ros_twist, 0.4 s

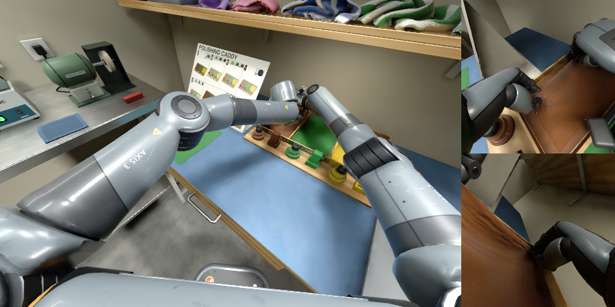R 878 -224 859, 57 12 -81, 65 53 54, 0, tips 16 40 122, 24 55 125, 6 58 124, -13 56 121. L 722 -144 860, 10 -36 -93, -79 -60 15, 0, tips 16 -50 119, 25 -60 126, 6 -63 123, -14 -58 121. Base. Head 5 49. Camera 128 6 1297, 66 5 -75, 8 -100 0

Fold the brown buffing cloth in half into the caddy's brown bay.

right_twist: {linear: {x: 0.002, y: 0.010, z: 0.009}, angular: {x: 0.09, y: -0.04, z: -0.01}}
right_gripper: {position: 0.017}
right_thumb: {thumb_x: -0.002, thumb_y: -0.017, thumb_z: 0.001}
right_index: {index_x: 0.000, index_y: 0.014, index_z: -0.001}
right_middle: {middle_x: 0.000, middle_y: 0.017, middle_z: 0.000}
right_ring: {ring_x: 0.000, ring_y: 0.015, ring_z: 0.000}
left_twist: {linear: {x: 0.007, y: 0.010, z: 0.006}, angular: {x: 0.17, y: -0.18, z: -0.06}}
left_gripper: {position: 0.022}
left_thumb: {thumb_x: -0.001, thumb_y: 0.039, thumb_z: 0.006}
left_index: {index_x: 0.003, index_y: -0.026, index_z: 0.004}
left_middle: {middle_x: 0.000, middle_y: -0.004, middle_z: 0.003}
left_ring: {ring_x: -0.001, ring_y: -0.010, ring_z: 0.000}
cmd_vel: {linear: {x: 0.000, y: 0.000}, angular: {z: 0.000}}
head: {pan: 0.00, tilt: 0.00}
